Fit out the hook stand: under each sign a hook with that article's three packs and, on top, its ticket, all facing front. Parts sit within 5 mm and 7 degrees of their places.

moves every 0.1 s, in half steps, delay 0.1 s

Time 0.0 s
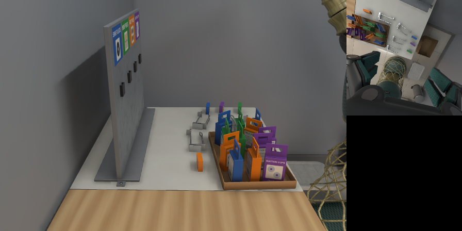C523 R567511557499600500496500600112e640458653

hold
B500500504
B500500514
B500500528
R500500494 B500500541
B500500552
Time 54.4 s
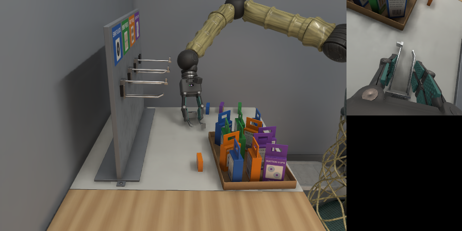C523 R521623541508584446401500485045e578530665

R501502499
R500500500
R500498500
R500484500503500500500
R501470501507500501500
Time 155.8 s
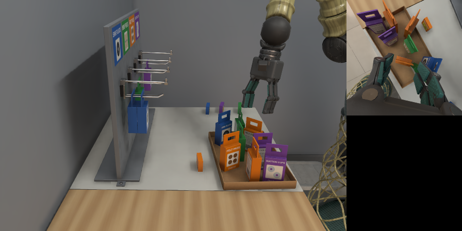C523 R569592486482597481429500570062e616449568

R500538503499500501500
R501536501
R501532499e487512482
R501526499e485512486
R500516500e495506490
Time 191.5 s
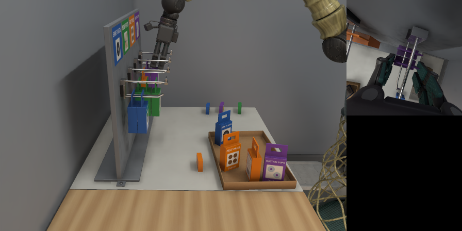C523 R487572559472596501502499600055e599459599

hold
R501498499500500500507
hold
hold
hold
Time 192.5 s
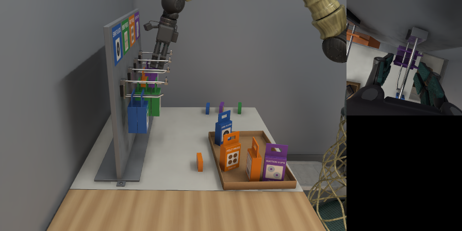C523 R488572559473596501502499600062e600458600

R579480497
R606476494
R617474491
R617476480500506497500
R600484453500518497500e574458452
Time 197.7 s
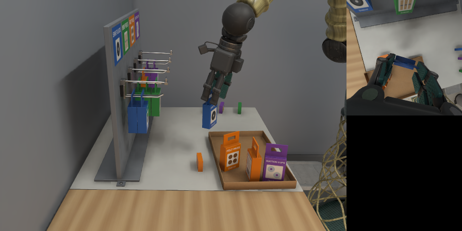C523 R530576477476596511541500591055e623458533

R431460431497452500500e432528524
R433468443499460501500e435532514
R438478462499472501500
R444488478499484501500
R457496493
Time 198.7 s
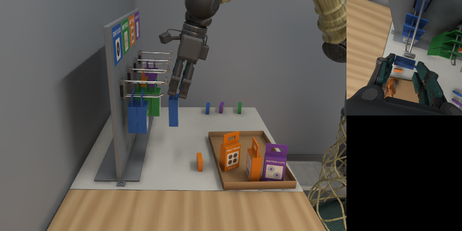C523 R506567462474596501503500600055e604469537

hold
R494502497500498500500
R487506496500496500500
R481510497
R479510499
R479506499
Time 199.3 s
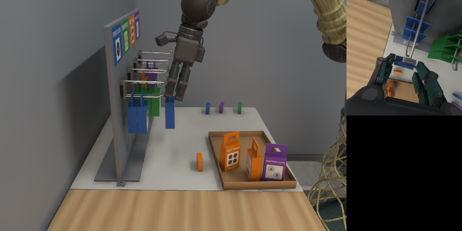C523 R502569461474596500502500600055e601472536

R477502501
R475506501
R470508500500500503500
R469508498
R470504500
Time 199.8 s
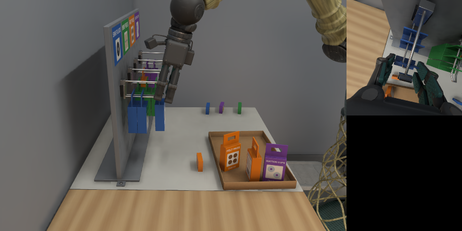C523 R495571461473596500502500600055e597477535

R479504499
R489504500
R497504500
hold
hold
R500498500500500500507
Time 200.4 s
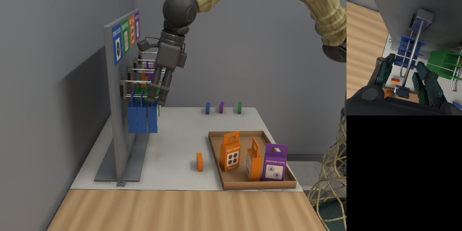C523 R492572462473596500502500600055e595479535

hold
hold
R501500499
hold
hold
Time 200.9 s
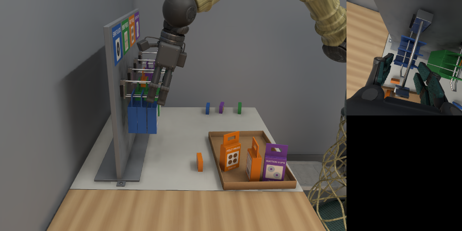C523 R491572461473596500502500600062e595479535

hold
R518496501
R540492498500502500500
R569492496500510500500e542460498
R593496493500524500500
R604514490501544499500
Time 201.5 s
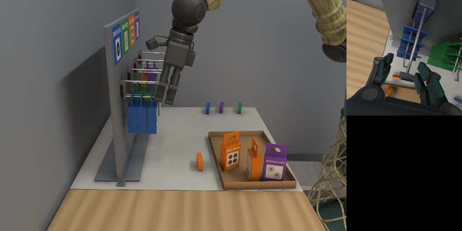C523 R502571461473596501507501600062e604471533

R607530487501562499500
R607538484500572497500
R606538486500574497500e578502430
R599536487501570499500e551504457
R589534489501564499500e518502484
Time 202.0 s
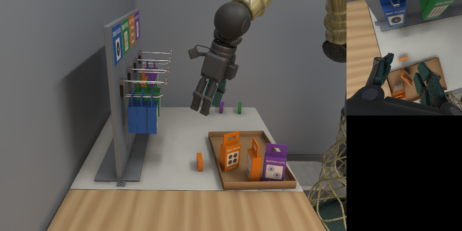C523 R531579457479596516563501578062e625469516

R570532491500552497500e496500502
R552530494500538497500e494504500
R531528496501522499500e498508493
R515524495500510500500
R504514498
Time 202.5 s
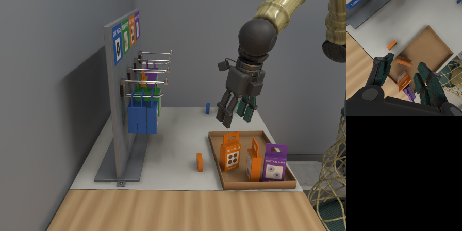C523 R546588455487596523587500550062e626470514

hold
hold
hold
hold
R501512501
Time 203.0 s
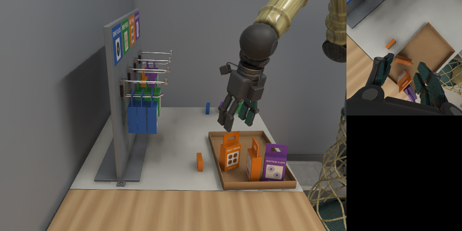C523 R546589455487597522587500549062e625470514

R500524503500498500500
R500534503
R500536503
R501534501
R503532500e475512504
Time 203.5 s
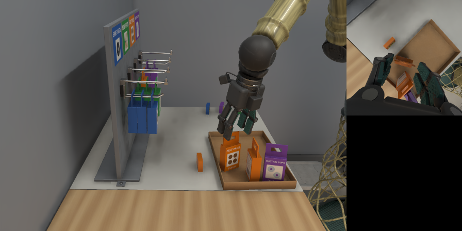C523 R546597456487597522587500550062e624473511

R503532500e468510511
R499526501499500499500e475510510
R500514500e486506503
R501504499e496502502
hold
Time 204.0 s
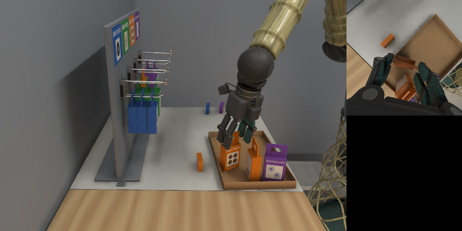C523 R546603456487597522587500550062e618475513

R500500500500500500491
hold
hold
hold
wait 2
R501478501
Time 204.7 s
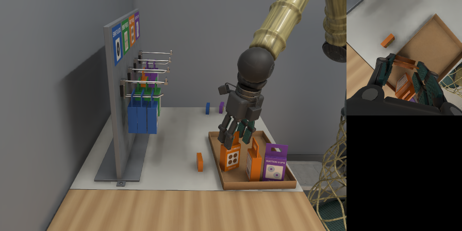C523 R546603456487597522587500550055e618475513

R499452504500498500500
R492428517500492500500
R483420536500486500500e504454555
R467434565500474500500e489450577
R453452593500462500500e477452593
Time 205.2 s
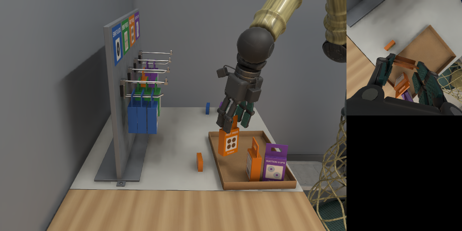C523 R543587461485597521582500557055e620465525

R448464607500458500500e472456604
R448466610500456500500e471462612
R448466610500454500500e469468616
R446468608501456501500e468474620
R446468608501456501500
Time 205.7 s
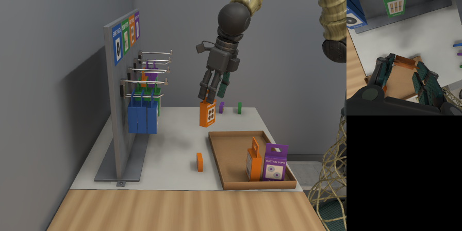C523 R529577491478597512551501586055e612455557

R446468608500456500500
R449468605500458500500e472498634
R453470598503460500500e473506630
R457476582503466500500
R462480562500474500500
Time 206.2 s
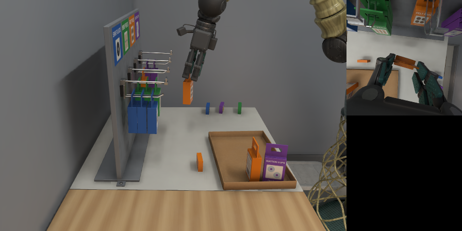C523 R516569520474597503513500599055e605455592

R467488535500486500500
R472494515501494501500
R485498502
R496500499
hold
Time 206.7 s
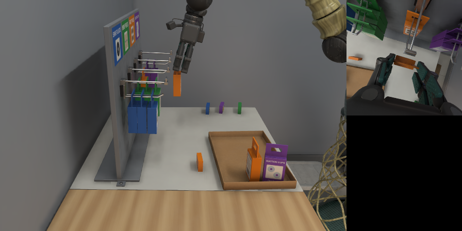C523 R509567527474597501503500600055e602457598

hold
hold
hold
hold
R490504499500496500500
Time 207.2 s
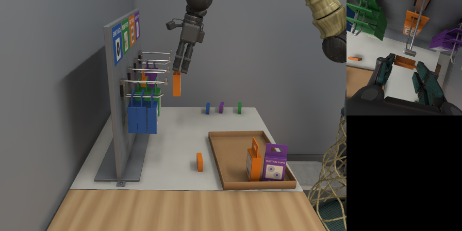C523 R509567527474596501503500600055e602457598

R477508498501494499500
R474512498
R477510498
R480504498
R479500499e483514506
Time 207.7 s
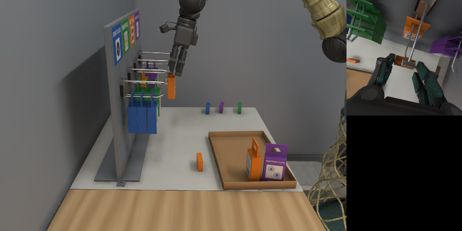C523 R503570526475597501501500600055e597461597

R473504500499500501500e482516505
R469508501
R463506499
R459502497
R455500499
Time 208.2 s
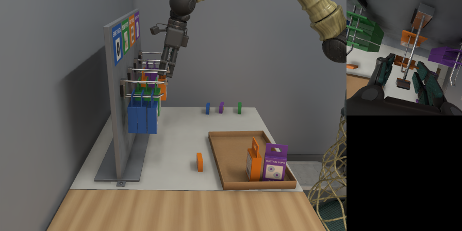C523 R493571526474597500501500600055e592466596

R455502502
R469502501
R487504499
hold
hold
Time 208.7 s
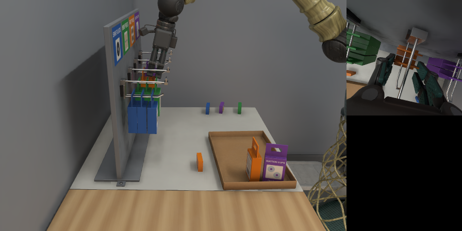C523 R486572527474597500501500600055e588469595

hold
R500500500
hold
hold
R501500499500500500507
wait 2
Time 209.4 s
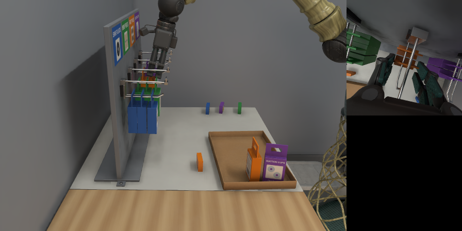C523 R486572527474597500501500600062e588469595

hold
hold
hold
R520494499
R545490498e523478513
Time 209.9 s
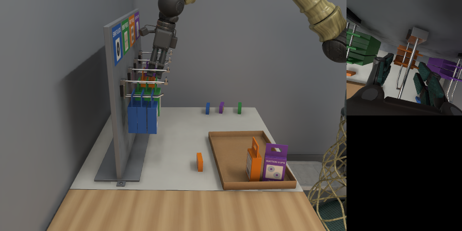C523 R486572527474597500501500600062e588469595

R578480498e542462520
R602476499e559450522
R615474497
R617476491
R615482473e564454499
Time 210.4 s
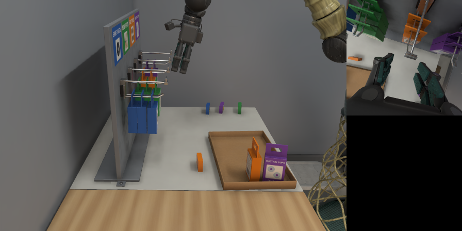C523 R514566525473596500500500600062e605455599

R607492455
R588508428500498497500
R571518405e517490429
R557526394e505500418
R549530393e501504411
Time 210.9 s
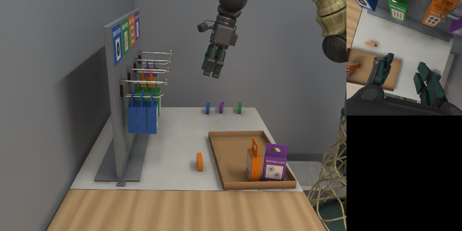C523 R537569505474597500500500600062e614449584

R547528393500498500500e502508409
R548528392e503512411
R549528390
R548528392499498499500
R548528395e508520415
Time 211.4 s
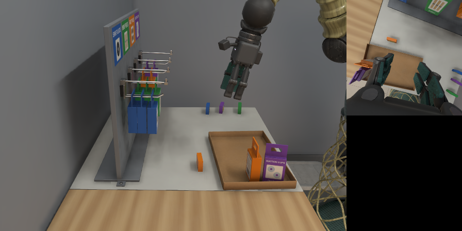C523 R549577475474597500499499600062e616452558

R548528395e508524418
R544526399497498500500e511526420
R541526405e511526426
R535524424e509524437
R527524441e508522450
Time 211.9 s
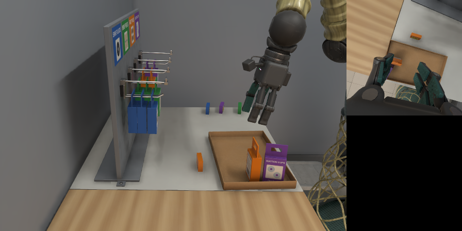C523 R561584449474597500498500600062e619459537

R514524467e503516467
R507522487e498510482
R503514497500498500500e495506493
hold
hold
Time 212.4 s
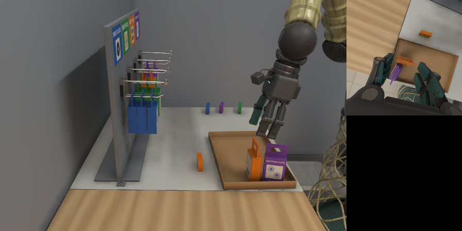C523 R563589444474597499497500600062e619462531

hold
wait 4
R499500501
hold
hold
hold
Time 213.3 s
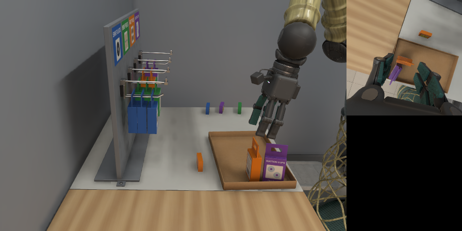C523 R562589444474597499497500600062e618462532

R500512503
R500524506499498501500
R499532507
R500534506499498499500
R500536503
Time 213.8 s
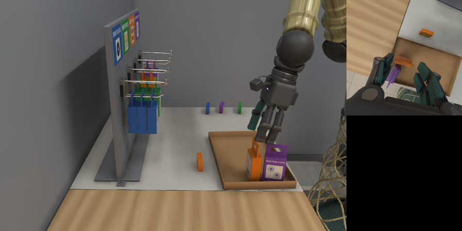C523 R562595446474597498496501600062e617464530

R500534500
R501532499
R503526500
R501514501
hold
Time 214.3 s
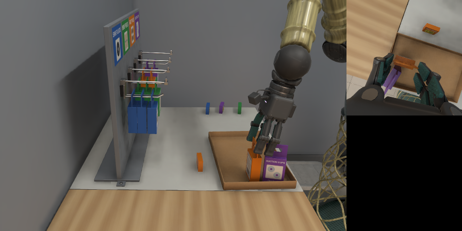C523 R562603446475597498496501600062e616467526

hold
R500500500500500500491
R500500500
hold
hold
hold
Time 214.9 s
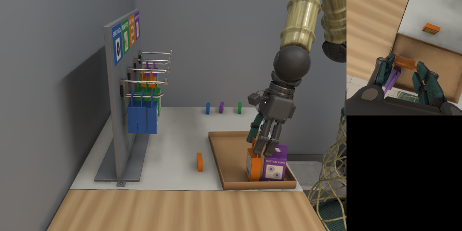C523 R562603446475597498496501600055e616467526

hold
R500478500e499492513
R500454500e503482527
R497424506e509470541
R493406513e509462555
R479412535e501464564
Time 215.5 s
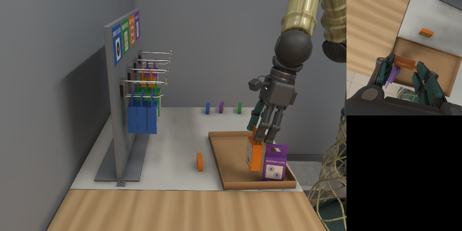C523 R562588447474597498496501600055e618460535

R463434558500502500500e492470571
R447458581e482476576
R439474596500502500500e475482577
R438482600501504499500e475488577
R438482600e476492576
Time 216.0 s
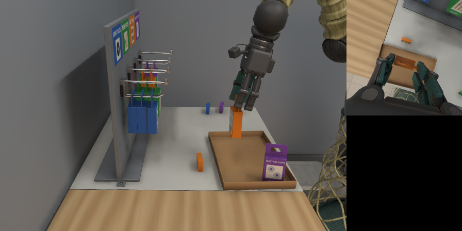C523 R548576470475597498498501600055e614454556

R436482599501504501500e478494577
R438482600501504501500
R436484602
R436484602503502500500e481500577
R438482600503504500500e481504577
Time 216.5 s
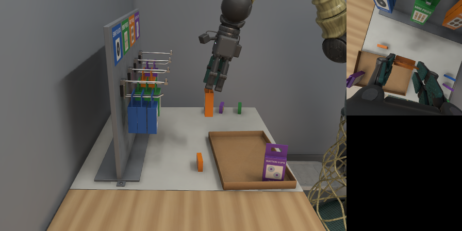C523 R531572498475597499500501600055e608453578

R436482599e483506574
R440482594500502500500e486508571
R444484587500504500500e488508563
R452488573e488510549
R457490553e487510534
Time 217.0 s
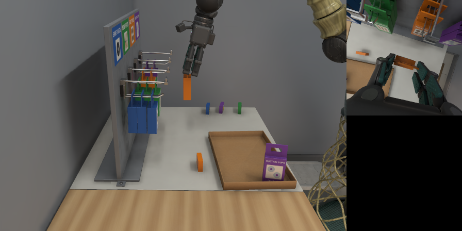C523 R516568521475597500503501600055e604455595

R464492530e488510516
R474496511e490510502
R485498502e493506496
Re498500496
R503498500501500501500
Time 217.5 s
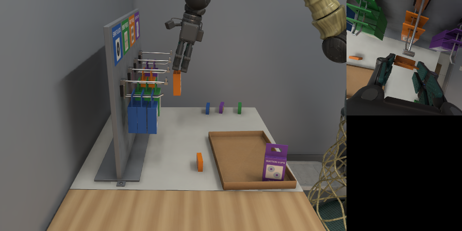C523 R509567527475597500503501600055e602458600

hold
R501500499
hold
hold
hold
hold
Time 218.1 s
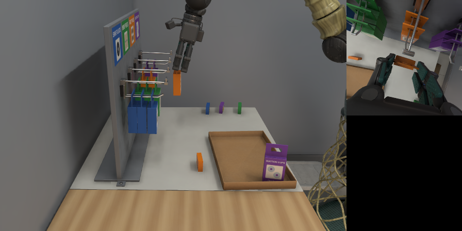C523 R509567527475597501503500600055e602457600

hold
R501500499
hold
R501498499
R501498499
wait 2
R490508496501498501500
R479516494503494503500
R474516495
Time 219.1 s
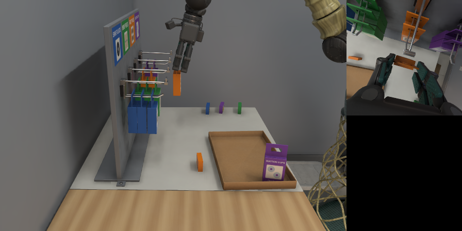C523 R508567527474597501502500600055e601458599

R476508500
R477502501e482514502
R477502501
R474506498
R472508498
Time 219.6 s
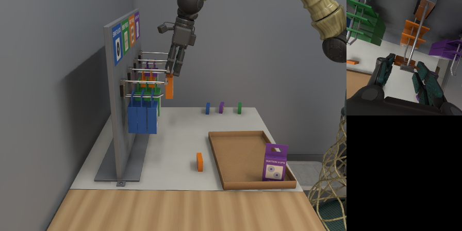C523 R500570527474597501500499600055e595462597

R469506498
R470504500
R479504499
R490504499
R496500499
